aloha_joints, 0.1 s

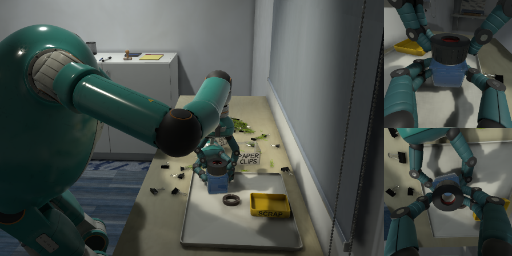R joints 71 66 -45 115 78 -96 81, 454 -229 87, 0 0 -100, 94 -34 0, 50, tips 0 -35 145, 12 32 146, -12 33 146. L joints 59 4 -30 66 91 -60 14, 456 -217 38, -16 -95 -26, -99 16 1, 51, tips 0 35 145, 12 -33 146, -12 -33 146. Torso joints 413. Base. Camera 129 -1133 558, 25 90 -35, 96 -27 -2
[1.021, 0.071, -0.521, 1.155, 1.586, -1.044, 0.238, 0.41, 0.000, 0.035, 0.145, 0.012, -0.033, 0.146, -0.012, -0.033, 0.146, 1.236, 1.148, -0.789, 2.004, 1.369, -1.684, 1.408, 0.40, 0.000, -0.035, 0.145, 0.012, 0.032, 0.146, -0.012, 0.033, 0.146, 0.413, 0.000, 0.000, 0.000]

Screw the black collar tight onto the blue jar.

[1.020, 0.073, -0.521, 1.157, 1.586, -1.045, 0.237, 0.29, 0.000, 0.000, 0.132, 0.012, -0.004, 0.137, -0.012, -0.004, 0.137, 1.216, 1.131, -0.759, 1.999, 1.360, -1.712, 1.807, 0.29, 0.000, -0.033, 0.145, 0.012, 0.030, 0.146, -0.012, 0.031, 0.146, 0.413, 0.000, 0.000, 0.000]
